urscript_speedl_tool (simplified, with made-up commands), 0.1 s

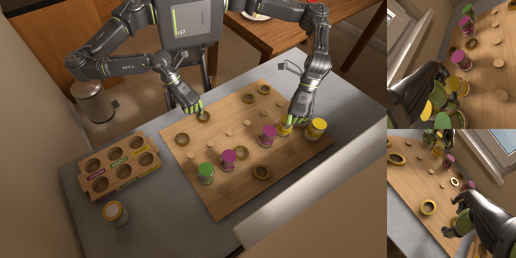R -37 693 554, 0 100 0, 79 -1 -62, 46, tips 15 5 123, 15 89 123, 7 44 74, -10 40 66, -21 39 59. L 332 710 502, 0 100 0, 40 0 92, 28, tips 16 -18 107, 16 -77 108, 7 -44 66, -10 -41 59, -22 -40 53. Base. Camera 1650, -3 83 55, 100 4 0

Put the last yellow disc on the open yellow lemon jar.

right: speedl(in_tool([0.147, 0.062, 0.103, 0.00, 0.00, 0.00]), a=5)
right: rq_move(132)
right: set_thumb([0.000, 0.000, 0.000])
right: set_index([0.000, 0.000, 0.000])
right: set_middle([0.000, 0.000, 0.000])
right: set_ring([0.000, 0.000, 0.000])
right: set_little([0.000, 0.000, 0.000])
left: speedl(in_tool([-0.002, 0.002, 0.001, 0.00, 0.00, 0.00]), a=5)
left: rq_move(179)
left: set_thumb([-0.001, 0.020, 0.000])
left: set_index([-0.001, -0.020, 0.000])
left: set_middle([0.000, 0.000, 0.017])
left: set_ring([0.001, 0.009, 0.001])
left: set_little([0.000, 0.000, 0.000])
set_base([0.000, 0.000, 0.00])
